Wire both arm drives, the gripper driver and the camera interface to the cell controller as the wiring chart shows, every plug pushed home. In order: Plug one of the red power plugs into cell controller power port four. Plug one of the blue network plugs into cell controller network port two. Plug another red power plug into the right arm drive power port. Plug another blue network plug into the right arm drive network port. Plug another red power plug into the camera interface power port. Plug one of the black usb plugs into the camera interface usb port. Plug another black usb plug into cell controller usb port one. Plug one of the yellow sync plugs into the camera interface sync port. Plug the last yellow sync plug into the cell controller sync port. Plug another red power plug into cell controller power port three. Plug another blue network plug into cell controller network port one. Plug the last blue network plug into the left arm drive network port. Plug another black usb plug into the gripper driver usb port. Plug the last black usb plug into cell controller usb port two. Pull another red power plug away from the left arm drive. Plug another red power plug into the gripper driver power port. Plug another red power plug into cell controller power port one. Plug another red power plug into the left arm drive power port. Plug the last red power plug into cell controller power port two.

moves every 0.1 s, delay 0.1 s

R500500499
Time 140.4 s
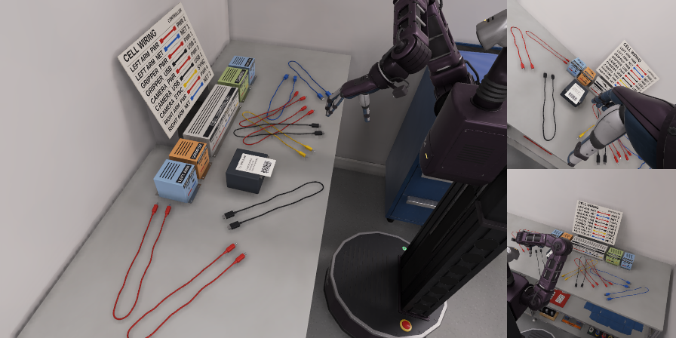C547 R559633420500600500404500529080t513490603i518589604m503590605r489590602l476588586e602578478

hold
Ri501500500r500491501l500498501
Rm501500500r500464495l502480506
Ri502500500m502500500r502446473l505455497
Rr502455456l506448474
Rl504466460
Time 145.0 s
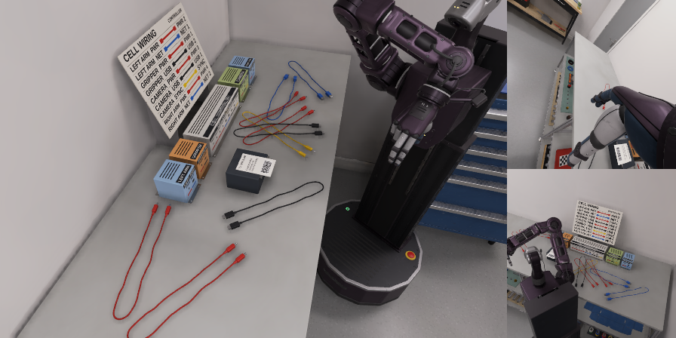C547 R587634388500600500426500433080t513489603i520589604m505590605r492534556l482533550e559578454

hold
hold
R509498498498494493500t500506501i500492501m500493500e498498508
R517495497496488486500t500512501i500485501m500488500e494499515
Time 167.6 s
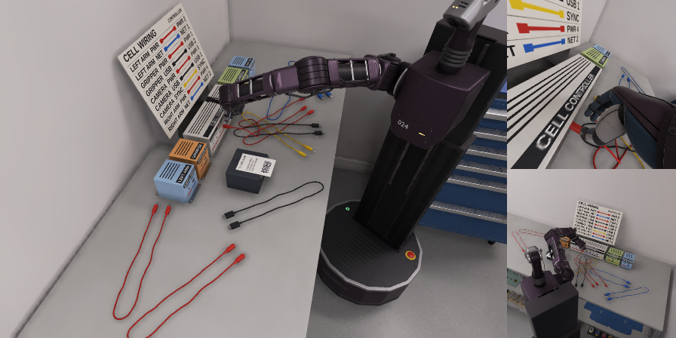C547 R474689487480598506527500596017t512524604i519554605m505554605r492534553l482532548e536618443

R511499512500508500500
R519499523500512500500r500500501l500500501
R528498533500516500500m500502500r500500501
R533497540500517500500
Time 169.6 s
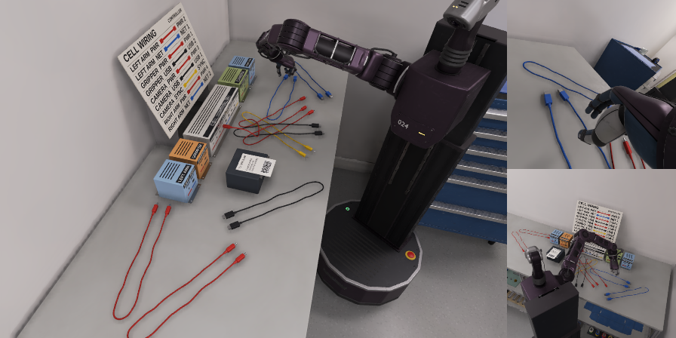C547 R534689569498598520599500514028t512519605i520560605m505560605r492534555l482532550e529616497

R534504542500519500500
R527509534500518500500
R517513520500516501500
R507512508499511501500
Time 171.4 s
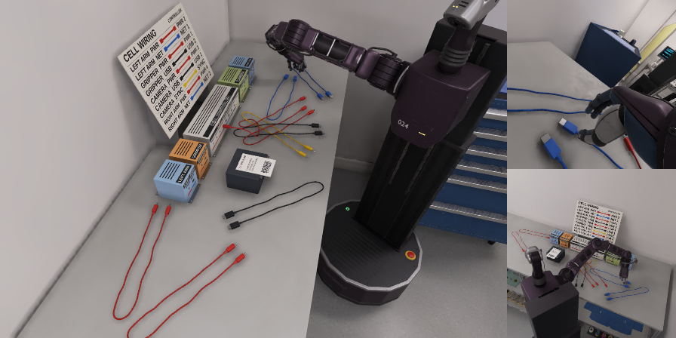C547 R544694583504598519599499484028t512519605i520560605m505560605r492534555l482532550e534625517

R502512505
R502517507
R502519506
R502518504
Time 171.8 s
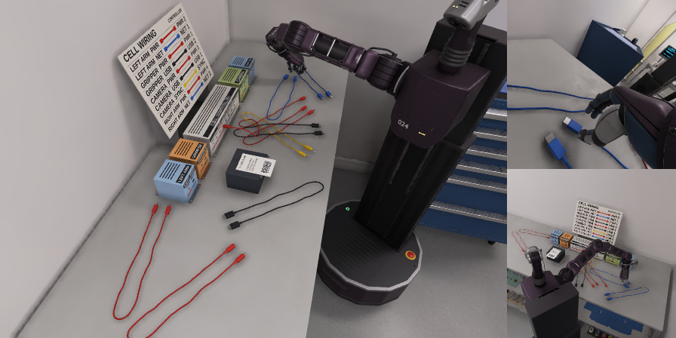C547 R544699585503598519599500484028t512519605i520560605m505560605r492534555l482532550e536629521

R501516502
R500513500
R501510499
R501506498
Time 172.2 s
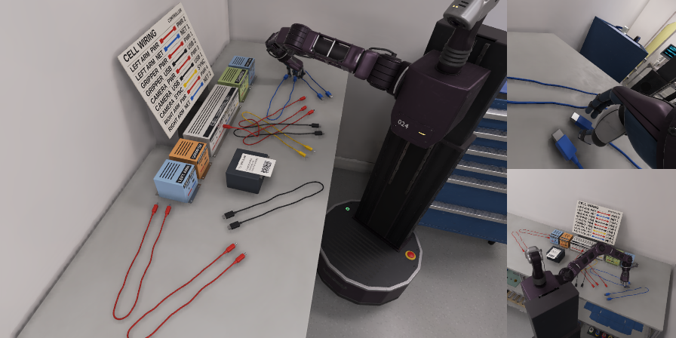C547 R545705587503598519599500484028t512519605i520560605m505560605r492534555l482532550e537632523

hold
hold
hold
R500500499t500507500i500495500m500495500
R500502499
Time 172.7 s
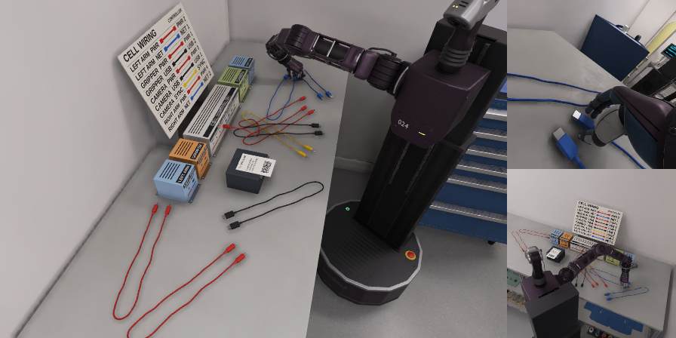C547 R545707586503598519599500484026t513520605i520559605m505559605r492534555l482532550e537632523

Ri500495500m500495500
Rt500506500i500495500m500495500
Rt500506500i500495500m500495500
Rt500506500i500495500m500495500
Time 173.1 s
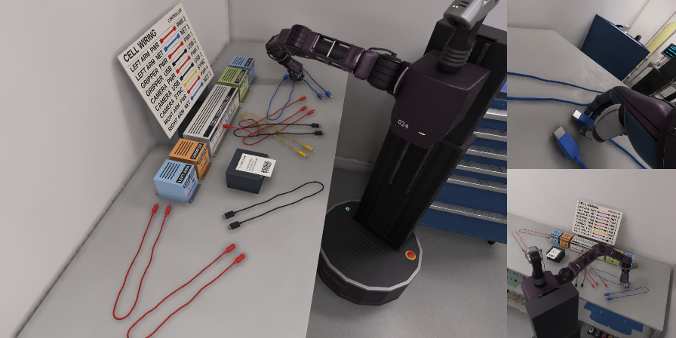C547 R545707586503598519599500484013t513527605i520553606m505553606r492534555l482532550e537633524

Rt500504498i499499499m500499499
Rt501509497i499497499m500497498r500500499l500501499
Rt501514495i499494498m500495497r500500497l501500498
Rt501514495i499493498m500493497
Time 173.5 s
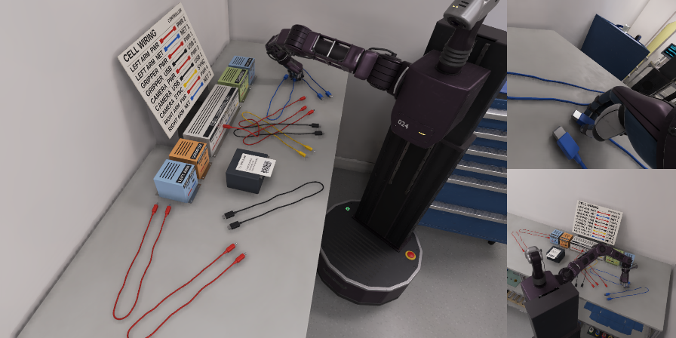C547 R545707586503598519599500484011t513529605i520553605m506553605r492534554l482533549e537633524

Rt501514495l501500498
Rr500500498l501500498
Rm499493497r500500498
R501492499i499493497r500500498l500500498
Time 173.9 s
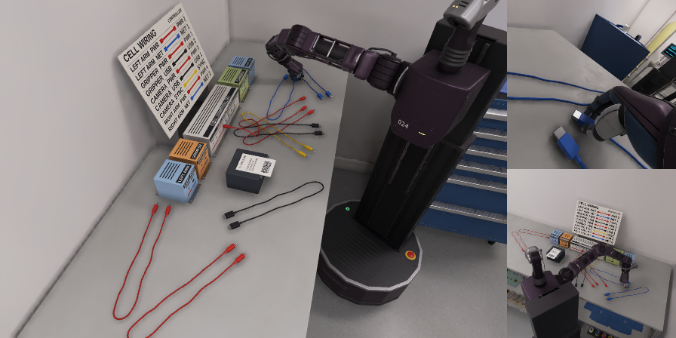C547 R545707586503598519599500484010t512529604i520552605m506552605r492534552l483533546e537633524

R501481499499499500500
R497471492499495500500i499493498r500500498l500500498
R490466479500489500500
R483469466500484500500
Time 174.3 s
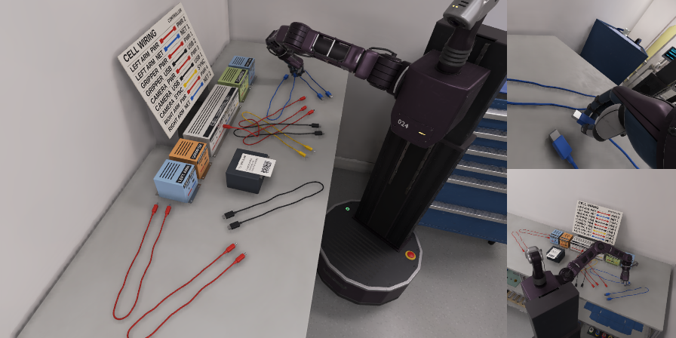C547 R543698584501598518600500491010t512529604i520552605m505552605r492534550l482533544e534626517

R478478457500481500500r500501498l500501499
R475486453500480500500
R474490451500479500500
R474490451500479499500
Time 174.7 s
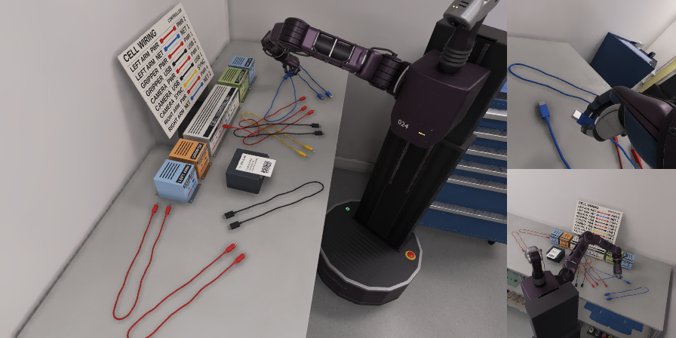C547 R534691566496598518598501518010t512529604i520552605m505552605r492535548l482534543e529615495

R474491451500479499500
R475492451500479500500
R475493451499479500500
R474495450499479500500
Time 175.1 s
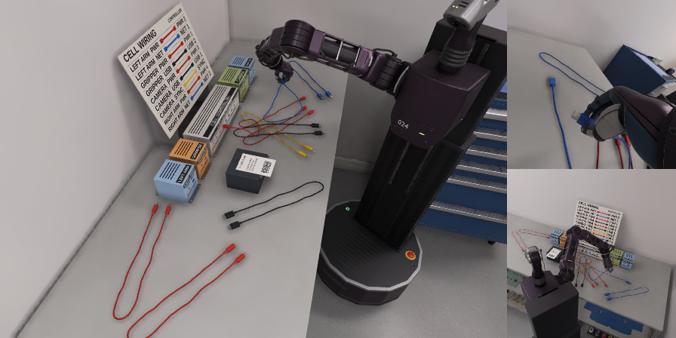C547 R524688546491598517589500546010t512529604i520552605m505552605r492535548l482534543e530609475

R474497450500479500500
R474499451500479500500
R474500451500479500500
R475501452499479500500
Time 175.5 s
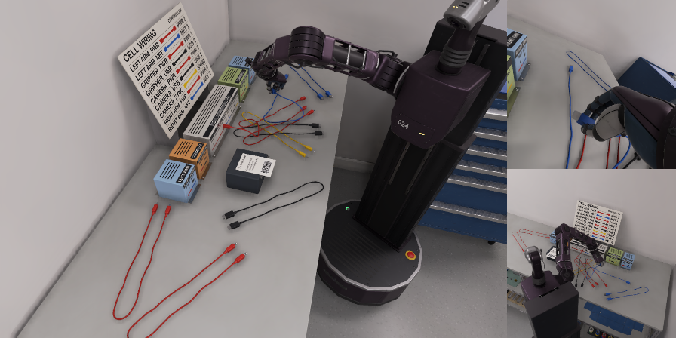C547 R513687526487598514572500570010t512529604i520552605m505552605r492535548l482534543e535606457

R475501452499478500500
R473501453499478500500
R471503453500478501500
R467508462500479501500
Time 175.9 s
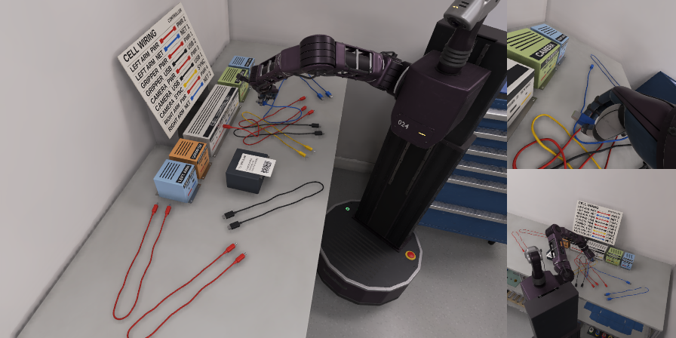C547 R503688507484598509548500588010t512529604i520552605m505552605r492535548l482534543e540606445

R463514475500481500500
R464517490499486500500t503513496r500501499l500501500
R471516501499490500500
R482511505
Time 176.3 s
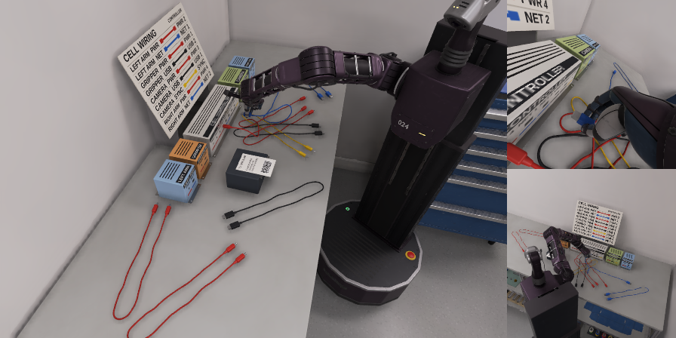C547 R489694500483598505528500596010t513529605i520552605m505552605r492535547l482534543e537613445

R492504503500497501500
R499500501500499501500
hold
hold
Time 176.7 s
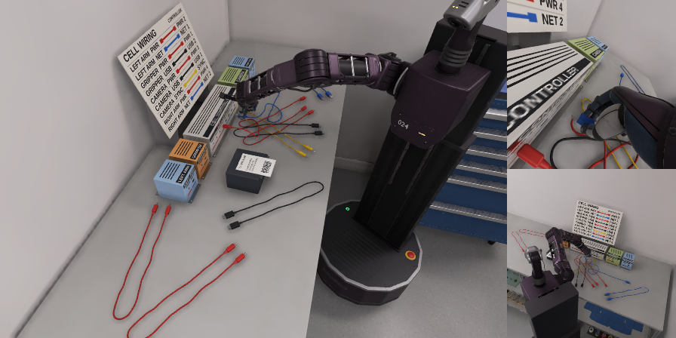C547 R486696501482598504526500597010t513529605i520552605m505552605r492536547l482535543e536615446

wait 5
R502499500
hold
R502499500
R502499500
hold
Rt501514495m500494498r499501500
R499500500
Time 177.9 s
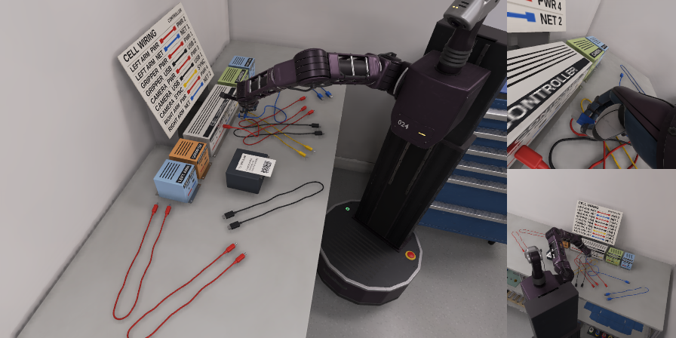C547 R487696501482598504526501597010t513529605i520552605m505552605r492536547l482535543e536614446

R495502501502501500500
R492503502
R490503502502501501500
R491502502
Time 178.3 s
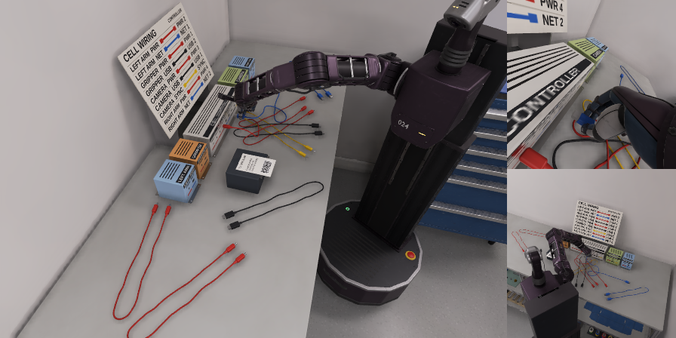C547 R484697502482598506527499596010t512529604i520552605m506553605r491536547l482535543e535618447

R493500501
R495500501
R495499502
R495499502
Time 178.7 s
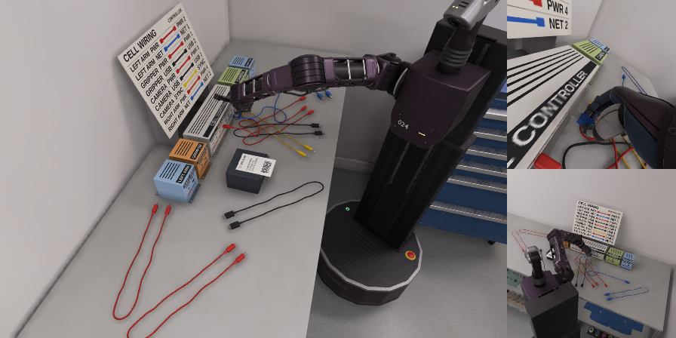C547 R481697502482598507528498596010t512529604i520552605m506553605r491536547l482535543e534620448

R496499501
R498499500
R499499500
R499499500
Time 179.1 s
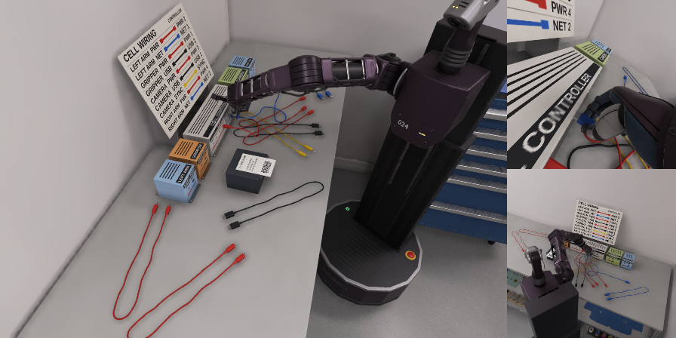C547 R479697503482598507528498596010t512530604i520552605m506553605r491536547l482535543e533620449

hold
hold
hold
Rt503520492i498488496m499489496
Rt504526488i498485494m499486494
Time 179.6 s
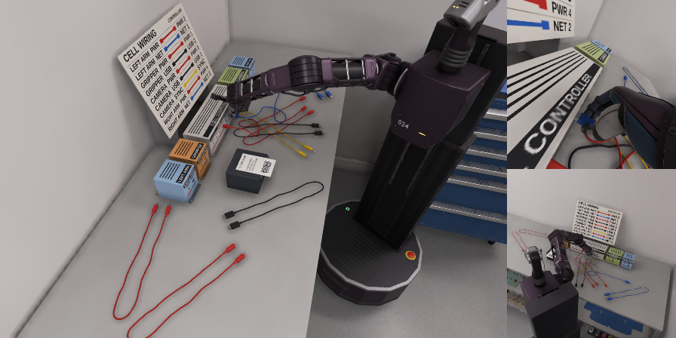C547 R479697503482598507528498596010t512530604i520552605m506552605r491536547l482535543e533621449

R498499500
R495499500t505527487i497485494
R493500500
R493500500
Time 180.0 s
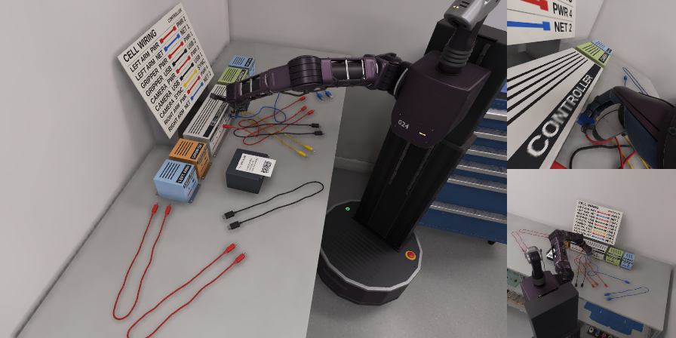C547 R478697503482598507528498596009t512530604i520552605m506552605r491536547l482535543e532622450

R493500499
R492500500
R490500500
R489500499
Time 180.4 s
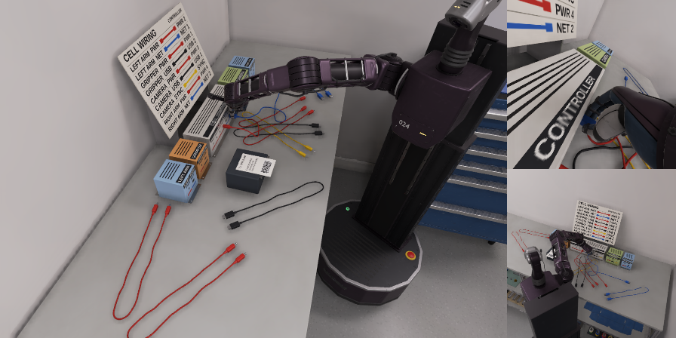C547 R476697504482598507528498596009t511530604i519552605m506552605r491536547l482535543e531623451

hold
Rm498485493
R494500498
Rt508526488
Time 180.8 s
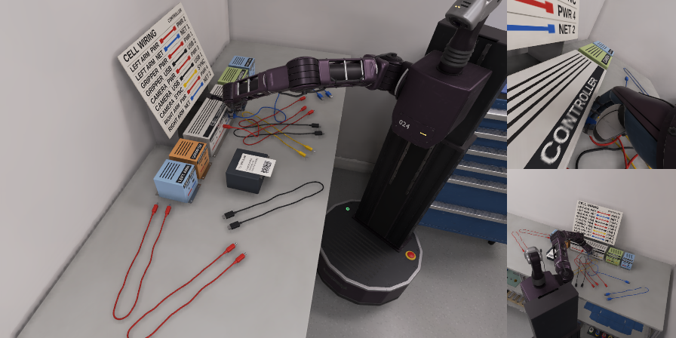C547 R476697504482598507528498596009t510530604i519552605m504552605r491536547l482535543e531623452

hold
R496500498
R499500498500498501500
R501500498
R504499498
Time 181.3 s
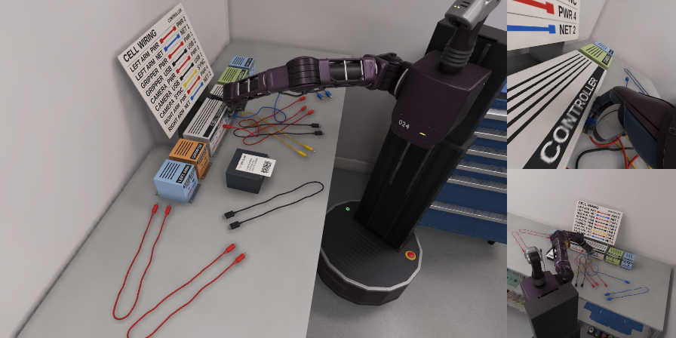C547 R476697504482598507527498596009t511530604i519552605m504552605r491536547l482535543e531623451

R504499499500499500500
hold
hold
R503498499t505520492i499488496m500490495
Rt501507498i500496499m500496499
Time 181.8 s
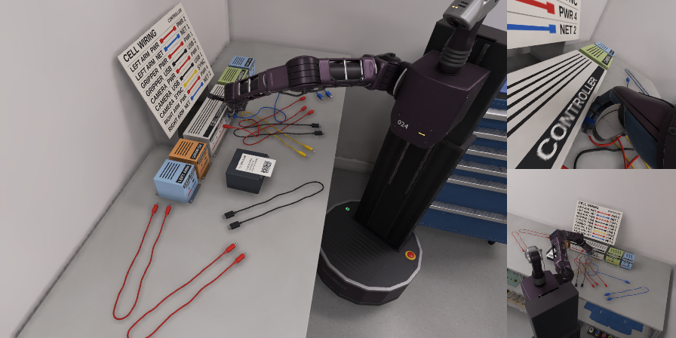C547 R476697504482598507526498597009t512530604i519552605m504552605r491536547l482535543e532622450

R502496499t500499500i500501500m500501500
R502494499t499497500i499503500m500503500
R504488499t499496500i499505500m500505500
R506483498
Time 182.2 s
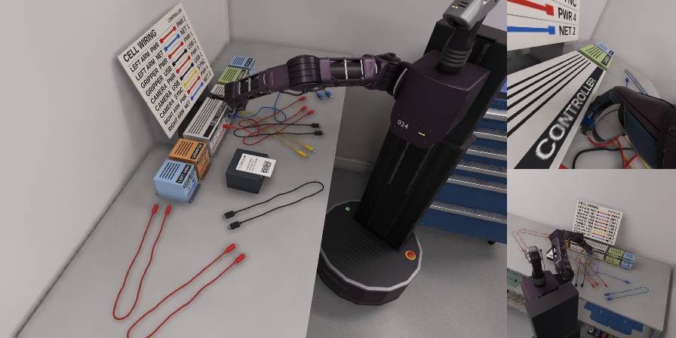C547 R477695504482598507526498597015t512527605i519555606m504555606r491536547l482535543e533620450

R509481497t500496500i500501500m500502500r500499501l500500501
R511483497m501499500r500500503l500499503e507482497
R508488498t501498500i501498500r500499504
Ri501499500l501498503
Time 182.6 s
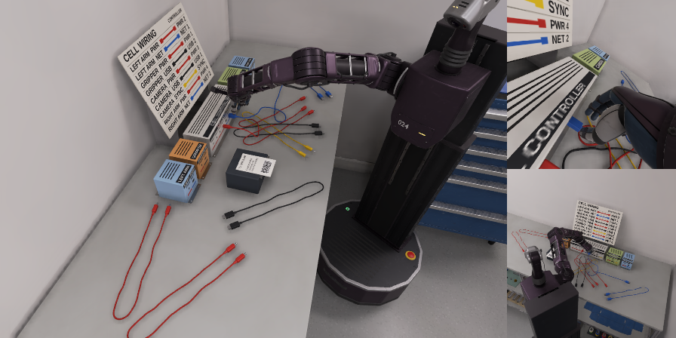C547 R480689503481598507526498597020t512523605i519556606m505556606r491536550l482534546e535613449

Rr501497504l501499503
Rr500498503
R502499500r500499503
Rl500500502
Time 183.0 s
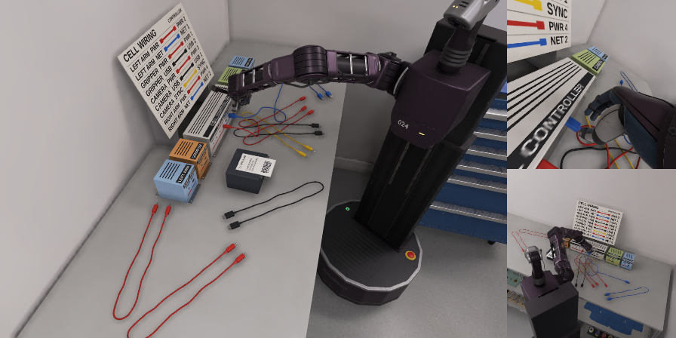C547 R480689503482598507526498597020t512523605i520556606m505556606r492533554l482533548e535613449

hold
R504499501500503500500t500497500i500502500m500503500r500500501
R508499504500509500500
R516498509500517501500t500498500i500502500
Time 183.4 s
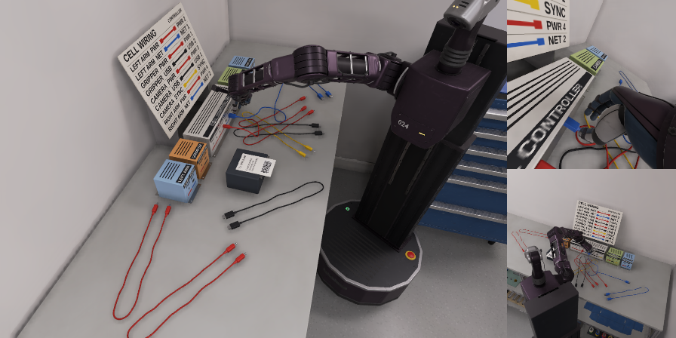C547 R481689503482598508531498595024t512521605i520557606m505558606r492534555l482533550e535614449

R524498514500524501500
R530497518500528500500
R532497519500529500500
R533497519500530500500
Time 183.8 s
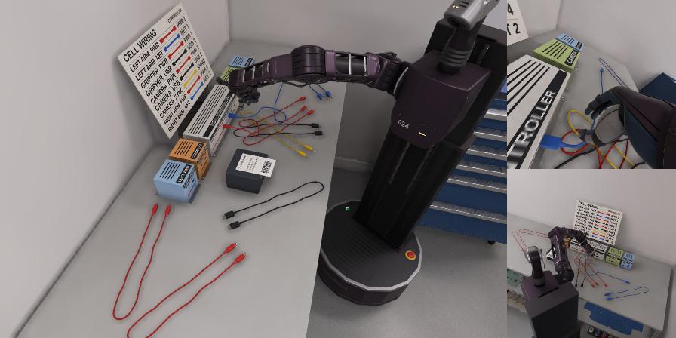C547 R491688510485598514562499578025t512520605i520558606m505559606r492533555l482533550e534614451

R533498518500530500500
R532497519500530500500
R532497519500529499500
R532498519500529499500
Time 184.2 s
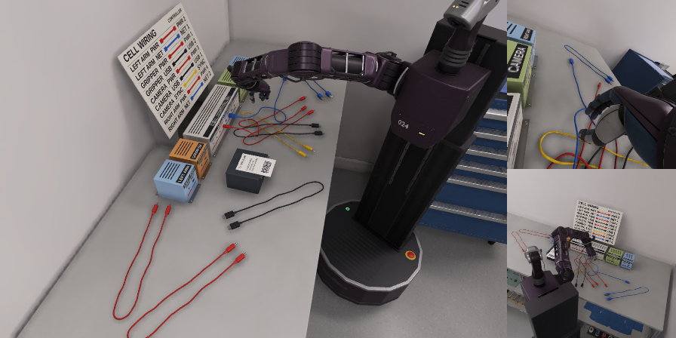C547 R504687518492598518588499547025t512520605i520558606m505559606r492533555l482533550e531614457

R532499519500530500500
R532499519500530500500
R533499520500530500500
R533500520499530500500e497495535
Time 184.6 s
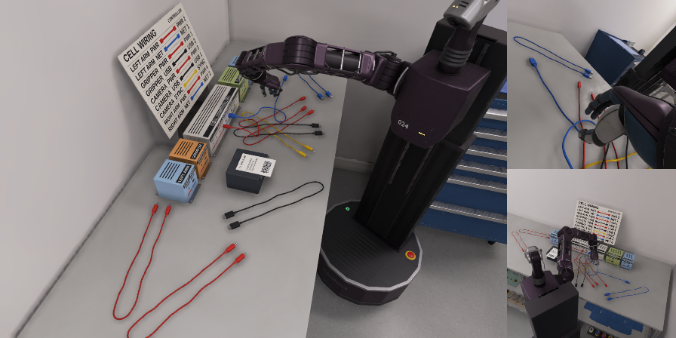C547 R516687526500598520600499508025t512520605i520558606m505559606r492533555l482533550e529614467

R532501520500529500500e500489543
R532502520500529500500e504485548
R532502519500529500500e507486549
R533502519500530500500e510488550
